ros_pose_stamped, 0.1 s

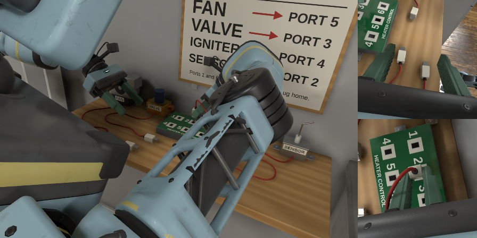R 639 47 67, -14 57 -81, 97 23 0, 17. L 461 146 112, 19 -80 -57, -97 -23 0, 64. Base. Camera 63 -359 433, 67 56 -49, 66 -75 5
right_pose: {position: {x: 0.6395, y: 0.0470, z: 0.0673}, orientation: {x: -0.592, y: -0.746, z: -0.189, w: 0.241}}
right_gripper: {position: 0.0169}
left_pose: {position: {x: 0.4612, y: 0.1463, z: 0.1125}, orientation: {x: 0.695, y: -0.550, z: 0.364, w: 0.285}}
left_gripper: {position: 0.0639}
base: {forward: 0.0000, left: 0.0000, turn_left: 0.000}

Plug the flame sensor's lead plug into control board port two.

right_pose: {position: {x: 0.6406, y: 0.0479, z: 0.0644}, orientation: {x: -0.593, y: -0.747, z: -0.187, w: 0.236}}
right_gripper: {position: 0.0001}
left_pose: {position: {x: 0.4610, y: 0.1463, z: 0.1127}, orientation: {x: 0.695, y: -0.550, z: 0.364, w: 0.285}}
base: {forward: -0.0002, left: -0.0001, turn_left: 0.000}
